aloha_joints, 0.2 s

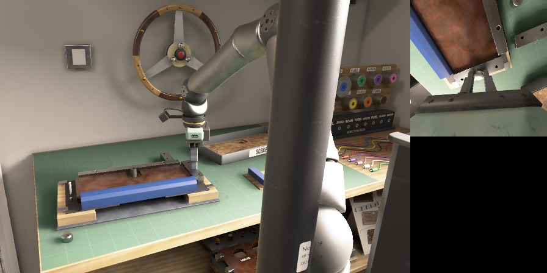R joints 27 33 30 97 -19 55 -58, 571 -44 922, 0 0 -100, 92 -38 0, 22. Torso joints 467. Base. Camera -287 352 1333, 84 -43 -32, -44 -90 2
[0.465, 0.569, 0.519, 1.692, -0.328, 0.966, -1.007, 0.20, 0.467, 0.000, 0.000, 0.000]

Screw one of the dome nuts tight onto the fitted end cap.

[0.395, 0.553, 0.422, 1.689, -0.265, 0.953, -0.540, 0.00, 0.467, 0.000, 0.000, 0.000]
